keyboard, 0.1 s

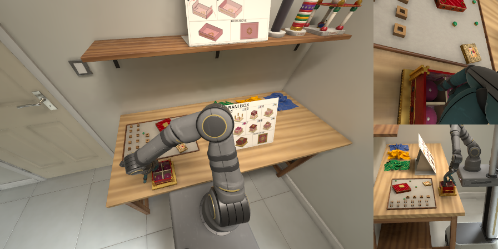R -174 627 233, -14 95 -27, 43 31 85, 60, tips 13 -11 103, 12 88 104, 6 36 62. Base. Camera 715, 0 75 67, 100 0 0

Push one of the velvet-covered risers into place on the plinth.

> f7 s1 x1
